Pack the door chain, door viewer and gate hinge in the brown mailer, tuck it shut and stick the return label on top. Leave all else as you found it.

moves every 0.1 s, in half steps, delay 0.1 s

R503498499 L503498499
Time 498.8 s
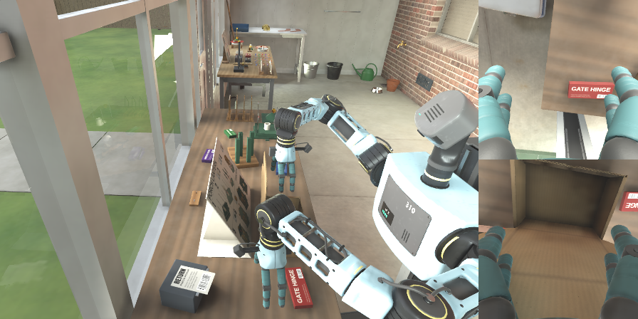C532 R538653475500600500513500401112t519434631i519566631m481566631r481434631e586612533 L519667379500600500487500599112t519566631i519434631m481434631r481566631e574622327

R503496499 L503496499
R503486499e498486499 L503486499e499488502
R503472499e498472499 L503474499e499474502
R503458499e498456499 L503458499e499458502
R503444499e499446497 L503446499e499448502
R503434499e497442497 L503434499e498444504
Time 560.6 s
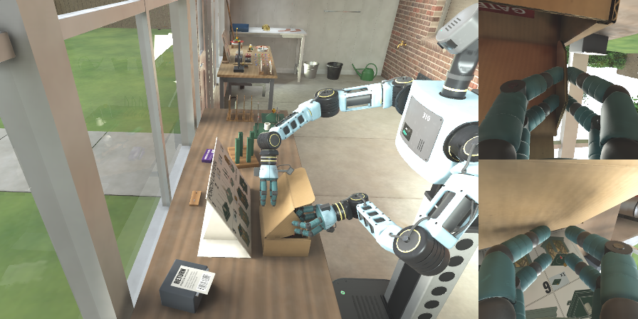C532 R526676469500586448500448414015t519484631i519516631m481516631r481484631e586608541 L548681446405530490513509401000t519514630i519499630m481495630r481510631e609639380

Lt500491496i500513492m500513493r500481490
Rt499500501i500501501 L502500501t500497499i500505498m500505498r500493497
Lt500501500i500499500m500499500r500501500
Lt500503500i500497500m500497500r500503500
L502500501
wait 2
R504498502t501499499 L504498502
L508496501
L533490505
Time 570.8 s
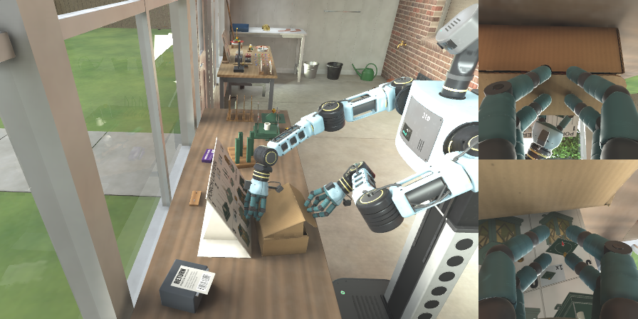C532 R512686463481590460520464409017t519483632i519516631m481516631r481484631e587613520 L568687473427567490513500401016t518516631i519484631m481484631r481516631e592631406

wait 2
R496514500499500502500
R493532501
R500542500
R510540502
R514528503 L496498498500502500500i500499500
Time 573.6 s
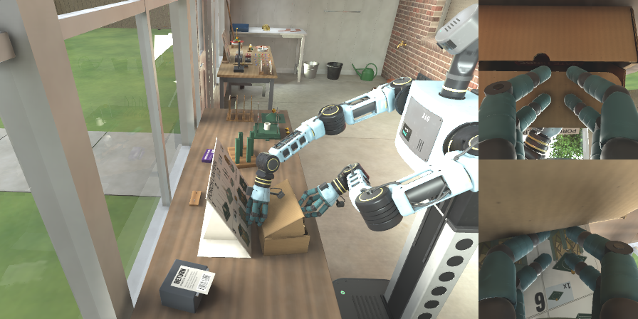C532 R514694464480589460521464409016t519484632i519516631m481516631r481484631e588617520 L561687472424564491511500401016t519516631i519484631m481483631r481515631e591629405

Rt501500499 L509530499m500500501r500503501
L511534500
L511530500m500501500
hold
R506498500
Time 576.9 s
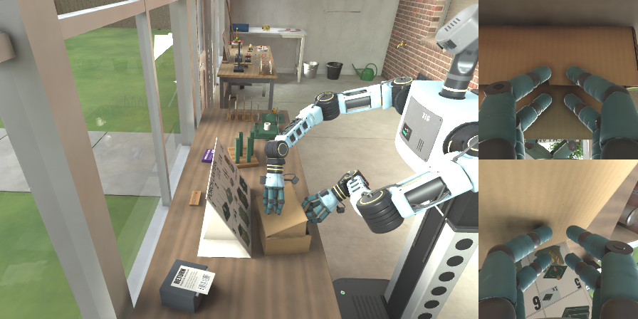C532 R530683466495585447516449416014t519486630i519517631m481516631r481484631e588612543 L563694472424565492511500401016t519517631i519484631m481484631r481516631e593631406

R513510501t501492502 L519498501m500486499r500515500
R518514503501498498500 L529496503m500490499r500511500
R523518503500500504500t501493502 L546488493496502500500m500498500e499500502
R524522503501500509500 L568476476488510504500i500499500m500503501
R523522503501500509500 L573470443478520506500r500497500
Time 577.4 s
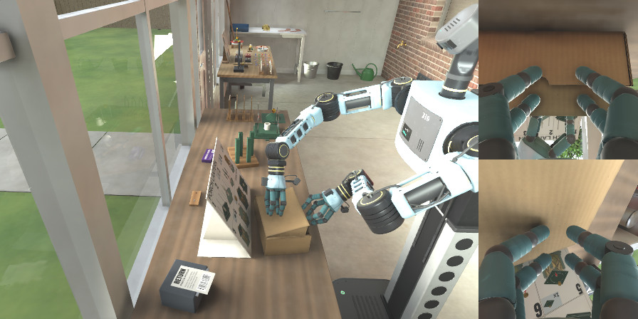C532 R533685466496585448516449416018t519482631i519517631m481516631r481484631e588613544 L568693472424565491511499401036t519526631i519475631m481470630r481532631e593632407

R523524503498500510500t500495502 L558474409468530511500r500494501
R520524499499500508500t500496502 L528482384458534513500r500494500e482452428
R513526499498500510500 L498488372451538515500m500501500e481440419
R509520499t500498501 L470488371446536515500e493442406
Rt500499500 L449490376446536515500r500499500e512452390
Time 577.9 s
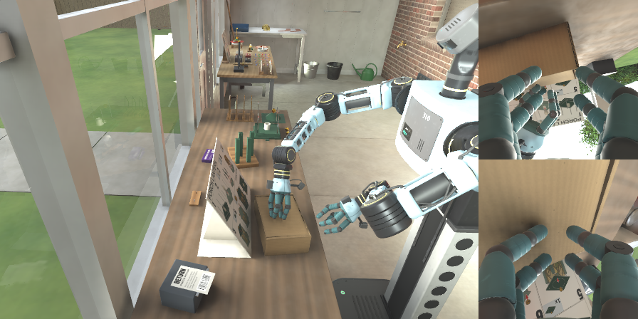C532 R536688467491584447519449416019t519482632i519517631m481516631r481484631e590614547 L575688453418556494490475404036t519526631i519474631m481473631r481527631e590626396

R504500502 L435490379446532515500e531462381
R501474507t500496501 L429490383446532515500e547466379
R494454530497500497500 L428490385448532516500e558468383
R486448568495500491500t500499500 L427488388448532518500e568470390
R482458598493500486500t500503499 L422488393448532518500e572472402
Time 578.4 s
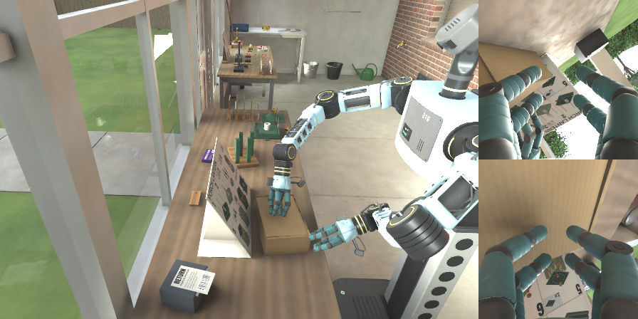C532 R535685469491584447519449416020t519480632i519517631m481516631r481484631e590613550 L561686429411546496473441424036t519526631i519474631m481474631r481526631e596617373

R477464616492498484500 L416488399446530517500e572478419
R475470619492498484500 L408490402443530518500e564484438
R473472621492498484500 L401492408443528518500e553492455
R479476599494498487500 L396492415443526518500
R490484563 L392492420445524519500
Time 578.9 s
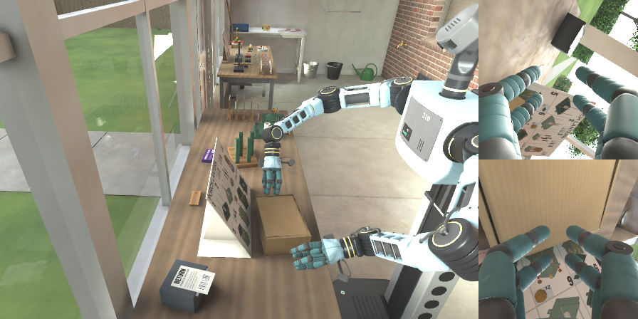C532 R530678494501581442513442420017t519483631i519517631m481516631r481484631e595611561 L540684407405532500470412463036t519526631i519474631m481474631r481526631e611613356

R497492529 L388492424444522521500
R501498509499500497500 L387492428444522521500
L406494440453518515500
L441494463470512510500
R503498499 L474496485
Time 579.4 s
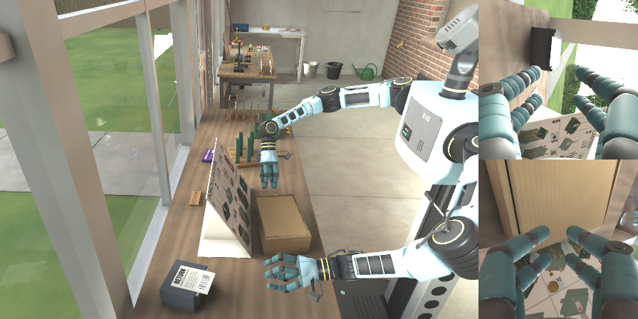C532 R529677498503581441512441420017t519483631i519517631m481516631r481484631e595611561 L521683394403522504478403498036t519526631i519474631m481474631r481526631e609612357

hold
L499498502
hold
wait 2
R502500501 L501498503
L500500504
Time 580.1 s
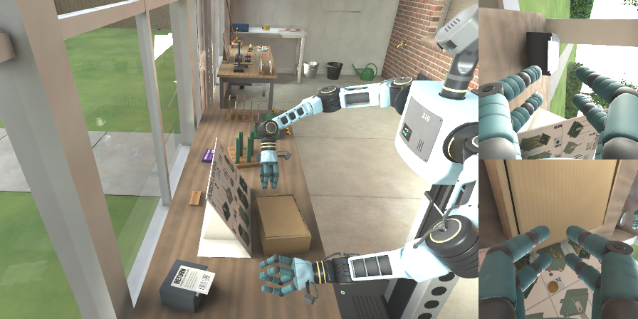C532 R529677498503581441512441420017t519483631i519517631m481516631r481484631e595611561 L519682393402521505479402501036t519526631i519474631m481474631r481526631e608611357

hold
hold
hold
R502498501 B500501499
B501508492
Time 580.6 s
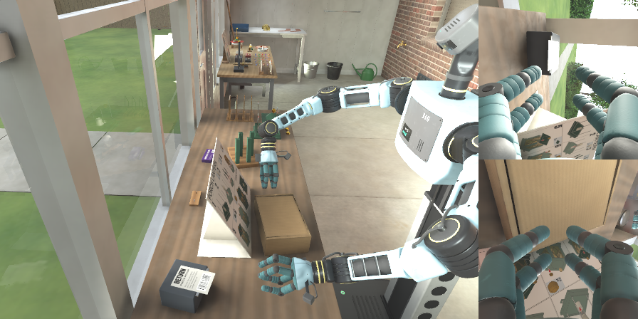C532 R529677498503581441512441420017t519483631i519517631m481516631r481484631e595611561 L518683394402521505479402501036t519526631i519474631m481474631r481526631e608612358

B503522478
B505537463
R499498491502500501500 B506548453
B507551451
B506547455
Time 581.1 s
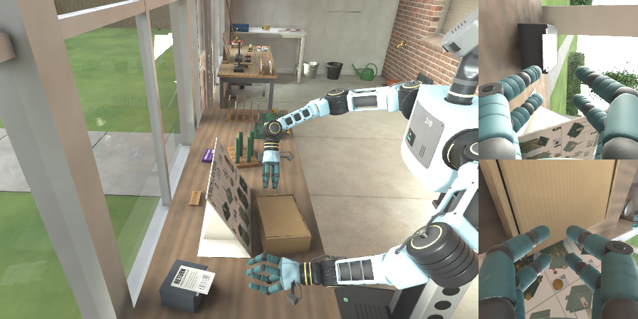C532 R531677497496581441503441419017t519483631i519517631m481516631r481484631e602611554 L508683395404521516479402503036t519526631i519474631m481474631r481526631e596612351

R503500503 B505536465
B502520479
hold
hold
hold
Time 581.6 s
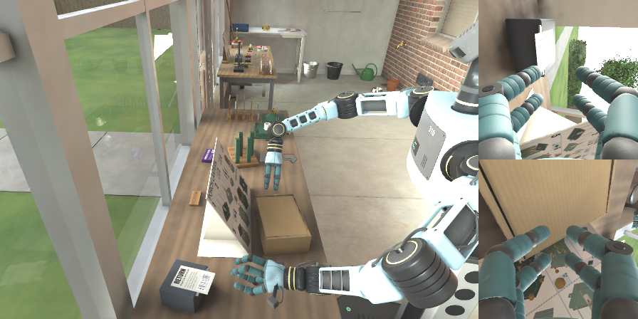C532 R532677496491581442497441419017t519483631i519517631m481516631r481484631e609611546 L501683397405521524480402505036t519526631i519474631m481474631r481526631e581612343

hold
hold
hold
hold
hold
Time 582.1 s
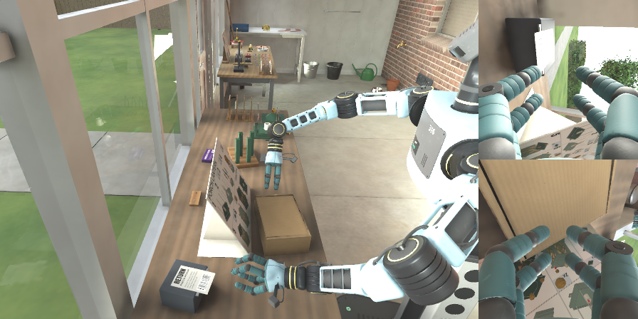C532 R532677496491581442497442419017t519483631i519517631m481516631r481484631e609611546 L501683396405521524479402505036t519526631i519474631m481474631r481526631e581612344

hold
hold
hold
L477522499
L453546498
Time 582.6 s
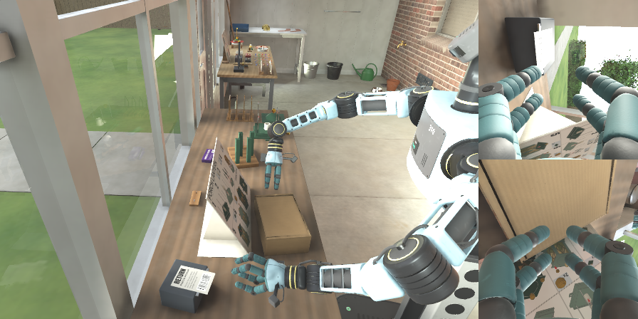C532 R532677496491581442497441419017t519483631i519517631m481516631r481484631e609611546 L501683396405521524479402505036t519526631i519474631m481474631r481526631e581612344

L434566499
L431570500
L451552499
L474526500
hold
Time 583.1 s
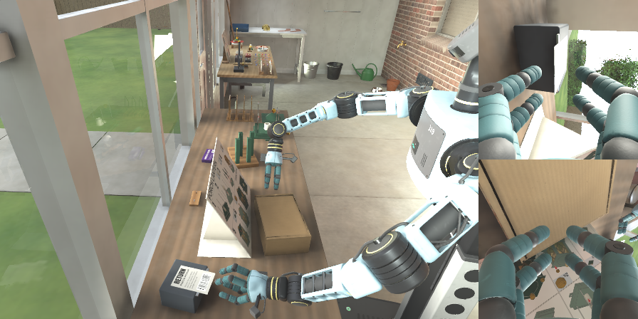C532 R531677496491581442497441419017t519483631i519517631m481516631r481484631e609611546 L488695396405521525480402505036t519526631i519474631m481474631r481526631e577621356

hold
hold
hold
L483502506t500494500i500505500m500506500r500495500
L465504512
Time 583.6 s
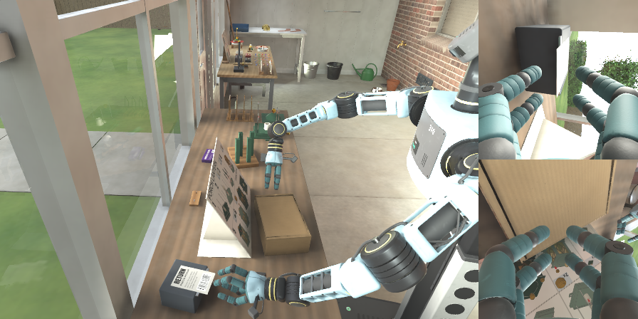C532 R532677496491581442497441419017t519483631i519517631m481516631r481484631e609611546 L488695396405521524480402505036t519526631i519474631m481474631r481526631e577621356

L453508515t500494500i500505500r500495500
L454508514t500494500i500505500m500506500r500495500
L466504510t500494500i500505500m500505500r500495500
Lt500494500i500505500m500506500r500495500
Lt500494500i500505500m500506500r500495500
